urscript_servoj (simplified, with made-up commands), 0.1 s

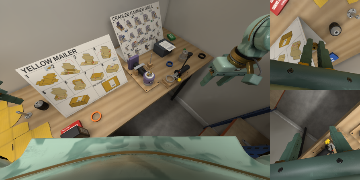R joints 114 76 -109 130 127 -105 86, 346 -325 219, 0 0 -100, 0 100 0, 61. L joints 54 112 -60 130 120 -82 24, 280 460 209, 10 -4 -99, 35 94 0, 12. Torso joints 395. Base. Camera 114 -1 556, 51 -1 -86, -1 -100 0
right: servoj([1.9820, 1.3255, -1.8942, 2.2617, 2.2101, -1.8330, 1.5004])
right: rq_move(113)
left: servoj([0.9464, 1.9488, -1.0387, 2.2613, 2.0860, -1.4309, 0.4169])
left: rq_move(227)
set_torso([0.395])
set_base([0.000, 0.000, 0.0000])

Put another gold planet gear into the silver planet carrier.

right: servoj([1.9819, 1.3250, -1.8940, 2.2604, 2.2104, -1.8322, 1.4992])
left: servoj([0.8501, 1.7872, -0.8491, 2.3010, 2.0787, -1.5731, 0.8275])
left: rq_move(255)
set_base([0.000, 0.000, -0.0002])
